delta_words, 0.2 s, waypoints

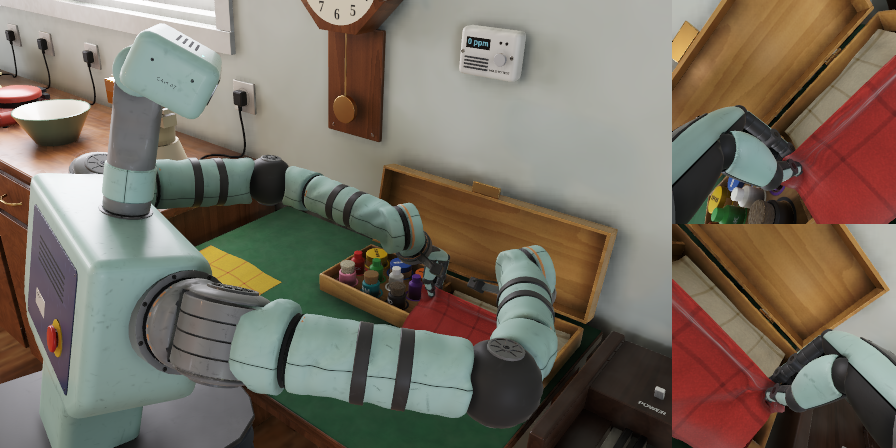R 339 644 883, 5 100 6, 65 -7 75, 0, tips 12 31 105, 18 41 105, 3 40 105. L 188 645 1014, 4 100 6, -65 7 -75, 0, tips 13 -32 104, 19 -40 105, 4 -37 105. Base. Camera 733, 0 45 89, 100 0 0

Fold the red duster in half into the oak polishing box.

R right 9 down 9 away 10 tipaway 1 tipright 1 open 1t505535481i497478488m501489493 L right 9 down 9 away 11 tipaway 1 tipright 1t504471485i496522487m501510494
